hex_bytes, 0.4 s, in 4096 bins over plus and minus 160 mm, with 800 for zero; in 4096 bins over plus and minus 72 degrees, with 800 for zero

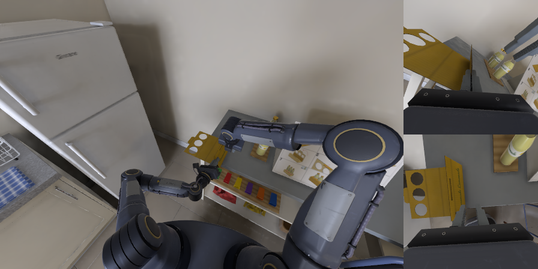R 151 555 437, 16 94 30, 88 0 -47, 24. L 86 652 435, 52 10 85, 76 -51 -41, 1. Camera 703, 0 72 70, 100 0 0

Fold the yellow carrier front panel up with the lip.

7FF7FF800800800800C8279D68F80A7A68054ABFFB
